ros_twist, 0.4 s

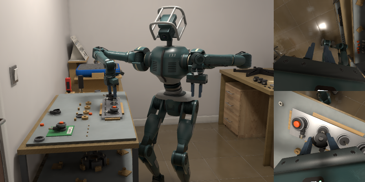R 349 -278 108, -16 -4 -99, 35 93 -9, 48. L 360 310 172, -1 -1 -100, 0 -100 1, 31. Base. Camera 1883 786 585, -84 -48 -24, -49 87 -2

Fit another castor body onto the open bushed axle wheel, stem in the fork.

right_twist: {linear: {x: -0.005, y: 0.007, z: -0.058}, angular: {x: 0.00, y: 0.00, z: 0.04}}
right_gripper: {position: 0.038}
left_twist: {linear: {x: 0.000, y: 0.000, z: 0.000}, angular: {x: 0.00, y: 0.00, z: 0.00}}
left_gripper: {position: 0.031}
cmd_vel: {linear: {x: 0.000, y: 0.000}, angular: {z: 0.000}}
